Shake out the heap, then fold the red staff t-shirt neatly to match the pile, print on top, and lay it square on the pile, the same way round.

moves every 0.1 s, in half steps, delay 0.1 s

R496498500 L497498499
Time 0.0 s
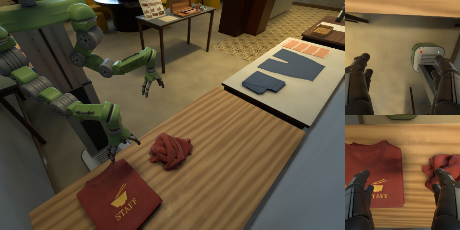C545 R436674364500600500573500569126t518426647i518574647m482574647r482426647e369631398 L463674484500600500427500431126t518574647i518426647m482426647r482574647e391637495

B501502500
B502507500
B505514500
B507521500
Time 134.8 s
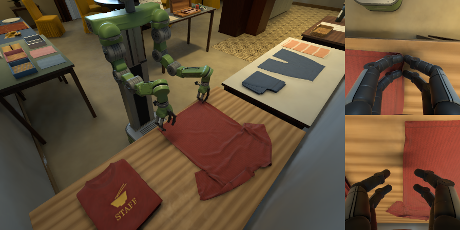C545 R488683412508599491572501569048t518468647i518532646m482532647r482468647e437653471 L556718508500600500573500569000t518508644i518493643m482492644r482508644e499675557

R575442489493500493500t500499500r500499500
R582442488493500493500
R580444489493500493500m500501500
R549464496
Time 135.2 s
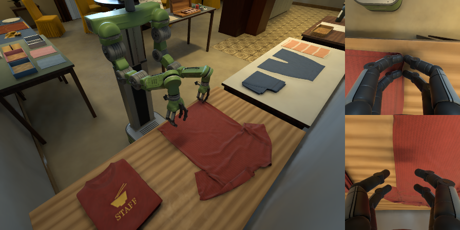C545 R506671409512598487573500569050t518467647i518533646m482532647r482467647e447641467 L556718508500600500573500569000t518508644i518493643m482492644r482508644e499676557

R514486501
R498498501
hold
hold
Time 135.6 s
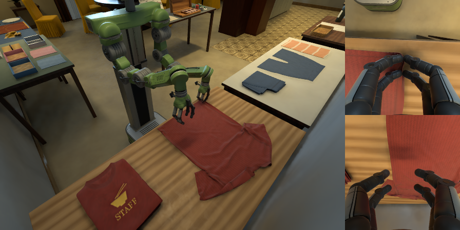C545 R512666408514598485573500569050t518467647i518533646m482533647r482467647e452637465 L556718508500600500573500569000t518508644i518493643m482492644r482508644e499676557

hold
hold
hold
hold
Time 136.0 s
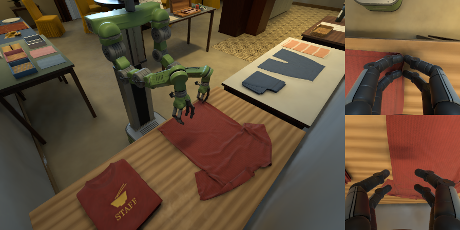C545 R512666408514598485573500569050t518467647i518533646m482533647r482467647e452637465 L556718508500600500573500569000t518508644i518493643m482492644r482508644e499676557

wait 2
L497500499 B500499501
B500499502
L496498498 B501499503
L496498498500502500500 B501498504
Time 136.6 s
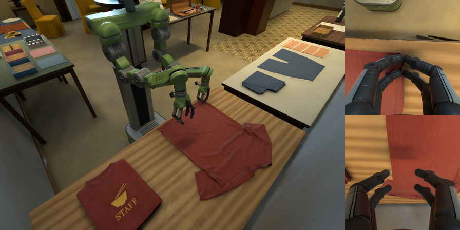C545 R513666408514598485572500569050t518467647i518533646m482533647r482467647e452637465 L555718508500600500573500569000t518508644i518493643m482492644r482508644e499676557

L496498498 B502497505
L495498496500502500500 B502497506
L495498496500504500500 B502497507
L495500496500504500500 B502497507
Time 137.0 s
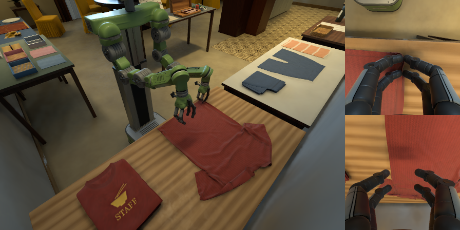C545 R514666408514598485571500570050t518467647i518533646m482533647r482467647e453637464 L555718508500600500572500569000t518508644i518493643m482492644r482508644e499676556

L494498494500504500500 B502496508
L494498494500504500500 B503495509
L493498493500504500500 B503495511
L494498490500504500500 B503495511
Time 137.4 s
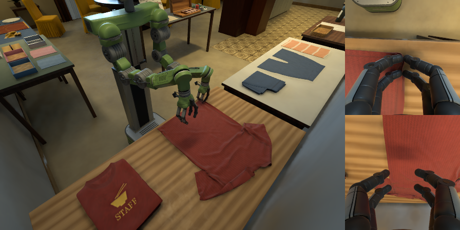C545 R518666409515598486570500572050t518467647i518533646m482533647r482467647e454637463 L555718508499600500573500568000t518508644i518493643m482492644r482508644e498675555

L495498491500506500500 B503494512
L493498493499506498500 B504494513
L490500492499506498500 B504494514
L492500491500506500500 B504493514
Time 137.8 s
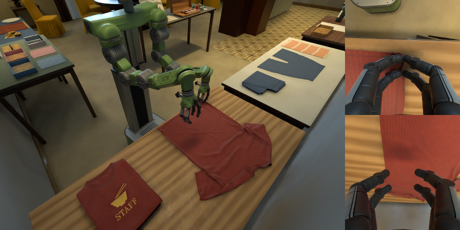C545 R522666409515598486567500574050t518467647i518533646m482533647r482467647e457637461 L555718507500600500573500568000t518508644i518493643m482492644r482508644e497675554

L491498489500506500500 B504492515
L490498487500506500500 B505492516
L490498487500506500500 B505492517
L493498488500506500500 B505492517
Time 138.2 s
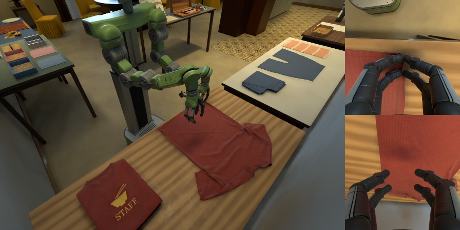C545 R528666410516598487563500577050t518467647i518533646m482533647r482467647e461637459 L555718507500600500573500568000t518508644i518493643m482492644r482508644e496676553

L491498489500508500500 B505492518
L490498487500508500500 B505491518
L489498486500508500500 B506491519
L489498486500508500500 B506491520
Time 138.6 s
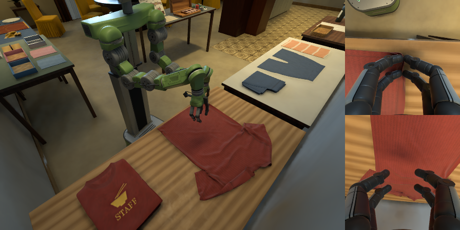C545 R535666412517598488559500581050t518467647i518533646m482533647r482467647e465637457 L555718507500600500573500568000t518508644i518493643m482492644r482508644e495675552

L491500485500508500500 B506490521
L491500485500508500500 B506490521
L488498484500510500500 B506490521
L486498485498510501500 B506489522
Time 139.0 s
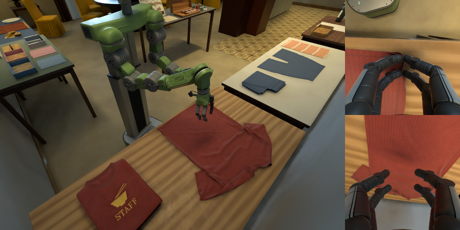C545 R543666414517598489554500584050t518467647i518533646m482533647r482467647e470637455 L555718507500600501573500568000t518508644i518493643m482492644r482508644e494675550

L486500485498508501500 B506489522
L488500484500508500500 B507489522
L490498483500510500500 B507489523
L488498481500510500500 B507489524
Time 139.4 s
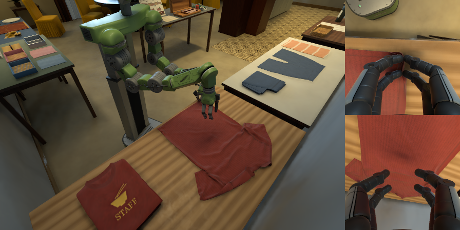C545 R550666417518598490548500588050t518467647i518533646m482533647r482467647e475637453 L554718506499600500573500568000t518508644i518493643m482492644r482508644e493675548

L487500482500510500500 B507489524
L485498483499510498500 B507489524
L487498482499510498500 B507488524
L487498482500510500500 B507488524
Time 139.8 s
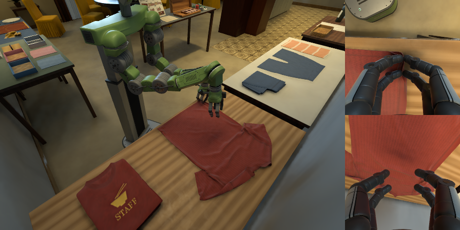C545 R559666421519598491541500591050t518467647i518533646m482533647r482467647e482637451 L554718506500600500573500568000t518508644i518493643m482492644r482508644e491675545

L487498482500510500500 B507488525
L488498481500510500500 B507488525
L487500482500510500500 B507488525
L487498482500510500500 B508488525
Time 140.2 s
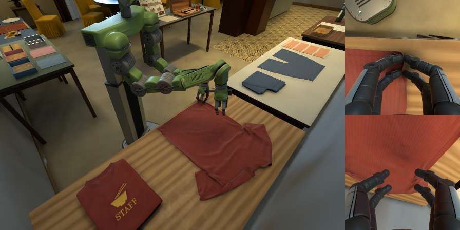C545 R568666425519598493534500594050t518467647i518533646m482533647r482467647e488637450 L554718505500600500574500568000t518508644i518493643m482492644r482508644e490675543

L487498482500510500500 B508488525
L488498481498510501500 B507488525
L487500482498510501500 B507489525
L485498483500510500500 B507489525
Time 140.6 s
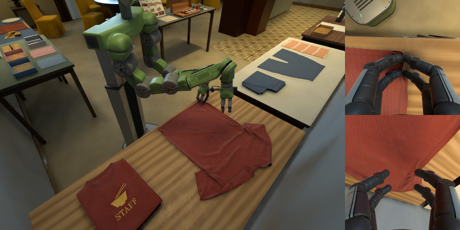C545 R576666431520598494527500596050t518467647i518533646m482533647r482467647e495637449 L554718505499600500574500568000t518508644i518493643m482492644r482508644e489675540

L487498482500510500500 B507488524
L487498482500510500500 B507488524
L486498481500510500500 B507488524
L486498481500510500500 B507488525
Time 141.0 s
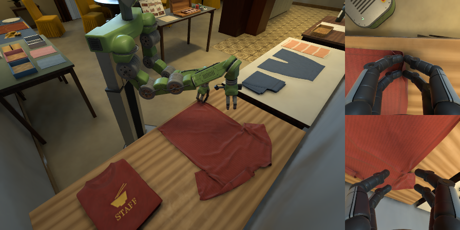C545 R584666437520598496520500598050t518467647i518533646m482533647r482467647e501637448 L554718505499600500574500568000t518508644i518493643m482492644r482508644e488675538

L488500484500510500500 B507489524
L488500484499510498500 B507489523
L488498484499510498500 B507489523
L488498484500510500500 B507489523
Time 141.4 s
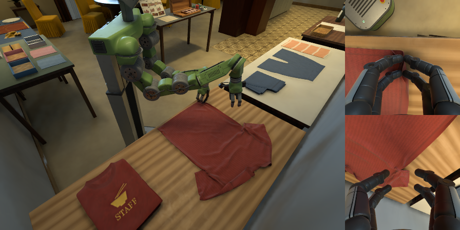C545 R591666443520598497512500599050t518467647i518533646m482533647r482467647e508637448 L554718504500600500574500567000t518508644i518493643m482492644r482508644e486676536

L487500482500510500500 B507489523
L487500482500508500500 B506489522
L488498484500508500500 B506490522
L489498486498508501500 B506490521
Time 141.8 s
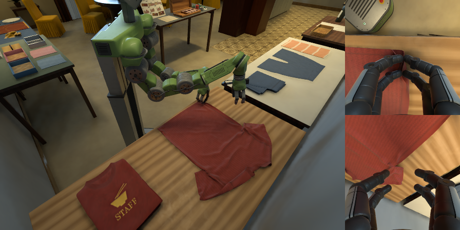C545 R597666449521598499505500600050t518467647i518533646m482533647r482467647e514637449 L554718504500600500574500567000t518508644i518493643m482492644r482508644e485676533

L489498486498508501500 B506490521
L489500486500508500500 B506490520
L489500486500508500500 B506491520
L489498486500508500500 B506491519
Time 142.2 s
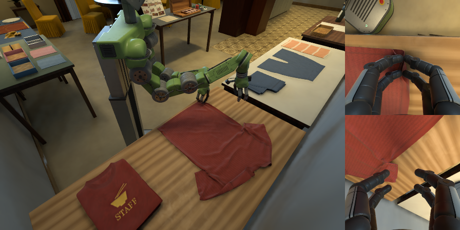C545 R602666455521598500499500600050t518467647i518533646m482533647r482467647e519637450 L554718504500600500574500567000t518508644i518493643m482492644r482508644e485676531

L490498487500508500500 B505491518
L490498487500508500500 B505492517
L490498487500508500500 B505492517
L490498487500506500500 B505492516
